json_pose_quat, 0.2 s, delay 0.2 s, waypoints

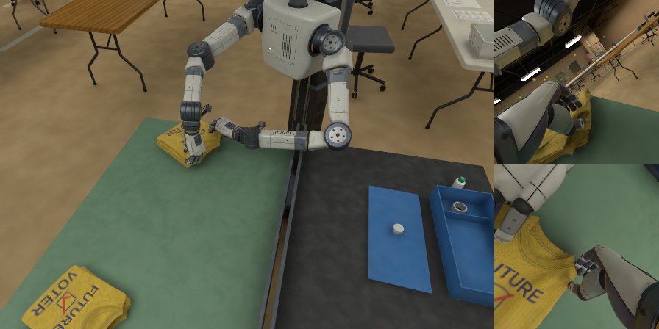R 637 2 863, 27 -56 -79, -13 79 -60, 21, tips 15 29 124, 21 65 125, 4 65 125, -13 65 122, -27 67 109. L 458 -32 862, 11 -63 -77, -13 76 -64, 21, tips 15 -29 124, 21 -65 125, 4 -65 125, -13 -65 122, -28 -67 109. Camera 1078 882 1769, -46 -53 -71, -76 66 0
{"right": {"position": [0.637, 0.002, 0.863], "rotation": [0.109, -0.103, 0.940, -0.308], "gripper": 0.021, "thumb": [0.015, 0.029, 0.124], "index": [0.021, 0.065, 0.125], "middle": [0.004, 0.065, 0.125], "ring": [-0.013, 0.065, 0.122], "little": [-0.027, 0.067, 0.109]}, "left": {"position": [0.458, -0.032, 0.862], "rotation": [0.028, -0.078, 0.937, -0.338], "gripper": 0.021, "thumb": [0.015, -0.029, 0.124], "index": [0.021, -0.065, 0.125], "middle": [0.004, -0.065, 0.125], "ring": [-0.013, -0.065, 0.122], "little": [-0.028, -0.067, 0.109]}}

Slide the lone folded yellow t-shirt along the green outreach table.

{"right": {"position": [0.637, 0.009, 0.864], "rotation": [0.107, -0.104, 0.941, -0.305], "index": [0.021, 0.065, 0.126], "middle": [0.004, 0.064, 0.126], "ring": [-0.012, 0.065, 0.122], "little": [-0.028, 0.068, 0.110]}, "left": {"position": [0.456, -0.024, 0.864], "thumb": [0.015, -0.028, 0.124], "index": [0.021, -0.066, 0.125], "middle": [0.004, -0.066, 0.125], "ring": [-0.012, -0.066, 0.122]}}
